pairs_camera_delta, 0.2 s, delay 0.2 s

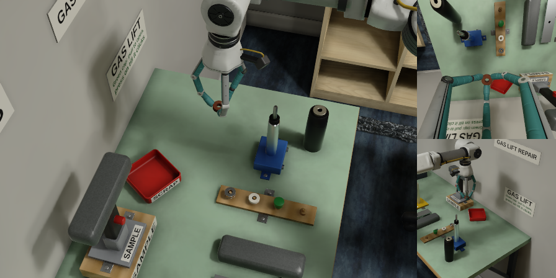R 24 -75 1186, -3 57 82, -78 50 -37, 20, tips 0 -16 199, 15 9 199, -14 9 199. Camera 1160, -3 -59 -80

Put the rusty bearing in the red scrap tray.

position x=-115 y=+27 z=-2 rotation rx=+2.1 ry=-3.3 rz=+2.4 grip=-15 thumb thumb_x=+0 thumb_y=+18 thumb_z=-6 index index_x=-22 index_y=-13 index_z=-9 middle middle_x=+22 middle_y=-14 middle_z=-10
